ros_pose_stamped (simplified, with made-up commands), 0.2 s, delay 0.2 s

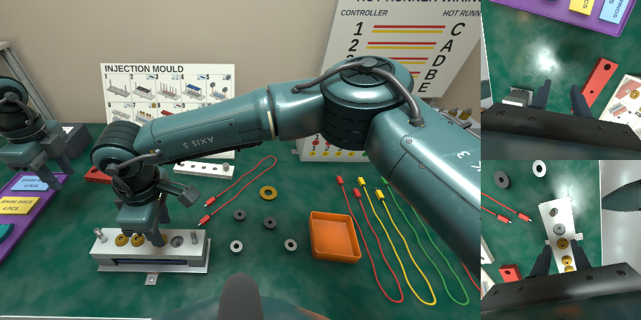R 347 157 121, 1 -1 -100, -100 1 -1, 38. L 468 413 142, 0 1 -100, 100 -1 0, 38. Base. Head 0 43. Camera 112 1 527, 73 0 -68, 0 -100 0
right_pose: {position: {x: 0.3467, y: 0.1571, z: 0.1207}, orientation: {x: 0.702, y: -0.712, z: 0.005, w: 0.000}}
right_gripper: {position: 0.0377}
left_pose: {position: {x: 0.4685, y: 0.4127, z: 0.1415}, orientation: {x: -0.712, y: -0.702, z: -0.004, w: 0.006}}
left_gripper: {position: 0.0381}
base: {forward: 0.0000, left: 0.0000, turn_left: 0.000}
head: {pan: 0.000, tilt: 0.749}

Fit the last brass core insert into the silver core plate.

right_pose: {position: {x: 0.3553, y: 0.0548, z: 0.1539}, orientation: {x: 0.702, y: -0.712, z: 0.002, w: 0.004}}
right_gripper: {position: 0.0456}
left_pose: {position: {x: 0.4685, y: 0.4123, z: 0.1418}, orientation: {x: -0.712, y: -0.702, z: -0.004, w: 0.006}}
base: {forward: -0.0001, left: 0.0002, turn_left: 0.000}
